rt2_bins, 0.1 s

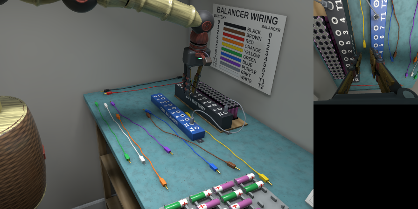R 792 -34 137, 0 18 -98, -100 3 1, 25. Base. Camera 239 -877 576, 38 80 -45, 90 -43 0

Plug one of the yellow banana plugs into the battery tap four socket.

0 129 129 127 128 128 129 208 128 128 128
